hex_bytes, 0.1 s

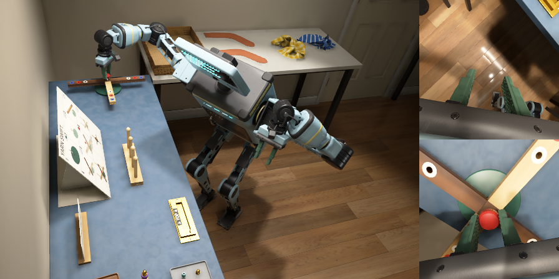R -424 1056 1663, 1 100 1, -33 1 -94, 31. L 321 954 1014, -20 94 -28, -80 0 61, 44. Base. Camera 1147, 8 65 75, 99 -12 0

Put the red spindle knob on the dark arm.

8017FD817804805A94CF580080080080080080099A800800800
